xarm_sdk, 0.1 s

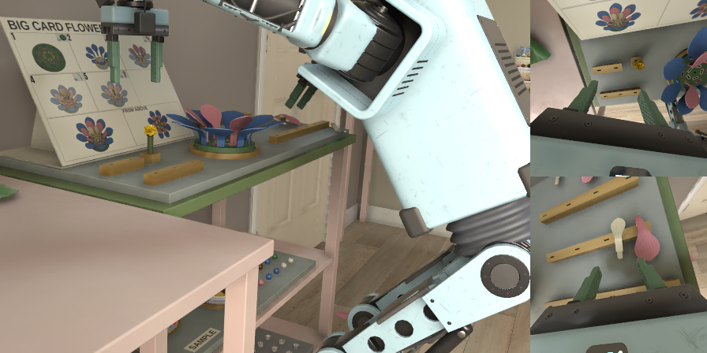R 450 -347 889, 51 8 -86, -3 -99 -11, 64. L 484 291 991, 0 0 -100, -36 -93 0, 71. Base. Camera -219 1121 1085, 44 -86 -25, -88 -47 5
right.set_servo_cartesian([450.3, -347.2, 889.1, -172.4, -30.3, -5.4])
right.set_gripper_position(493)
left.set_servo_cartesian([484.3, 291.4, 990.9, 179.7, 0.2, -21.4])
left.set_gripper_position(550)
base.move(0.0, 0.0, 0.0)

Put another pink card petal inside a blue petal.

right.set_servo_cartesian([449.6, -380.9, 879.8, -174.9, -36.0, -2.6])
left.set_servo_cartesian([484.4, 291.6, 990.8, 179.8, 0.2, -21.4])
base.move(-0.2, 0.2, 0.0)
